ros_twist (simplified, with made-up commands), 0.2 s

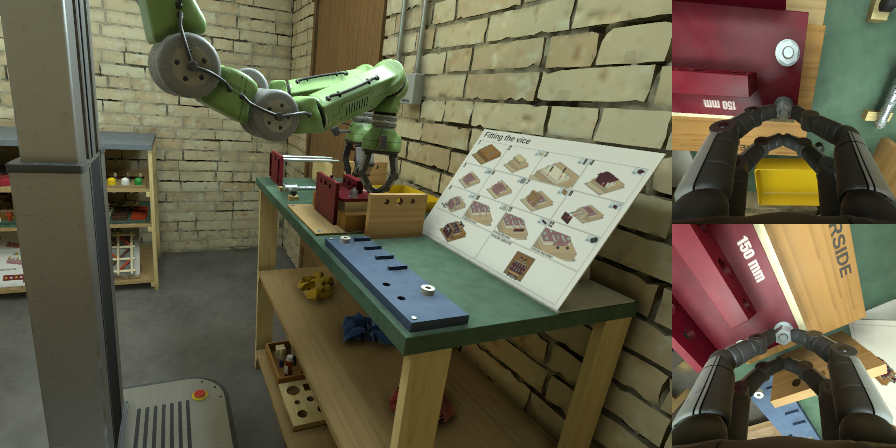R 553 -100 952, -1 0 -100, 91 -41 -1, 11, tips 18 -14 147, 18 13 146, -18 5 143, -18 -6 143. L 579 78 952, 0 0 -100, -4 100 0, 11, tips 18 13 146, 18 -14 146, -18 -6 143, -18 4 143. Base. Camera 92 -975 1153, 37 88 -29, 93 -36 8

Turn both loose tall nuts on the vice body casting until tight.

right_twist: {linear: {x: -0.002, y: 0.002, z: 0.004}, angular: {x: 0.00, y: 0.00, z: -0.26}}
right_gripper: {position: 0.000}
right_thumb: {thumb_x: 0.000, thumb_y: -0.005, thumb_z: 0.000}
right_index: {index_x: 0.000, index_y: 0.007, index_z: 0.006}
right_middle: {middle_x: 0.000, middle_y: 0.005, middle_z: 0.006}
right_ring: {ring_x: 0.000, ring_y: -0.005, ring_z: 0.005}
left_twist: {linear: {x: 0.001, y: -0.006, z: -0.004}, angular: {x: 0.00, y: 0.00, z: -0.19}}
left_gripper: {position: 0.000}
left_thumb: {thumb_x: 0.000, thumb_y: 0.000, thumb_z: 0.000}
left_index: {index_x: 0.000, index_y: 0.000, index_z: 0.000}
left_middle: {middle_x: 0.000, middle_y: -0.005, middle_z: 0.001}
left_ring: {ring_x: 0.000, ring_y: 0.000, ring_z: 0.000}
cmd_vel: {linear: {x: 0.000, y: 0.000}, angular: {z: 0.00}}
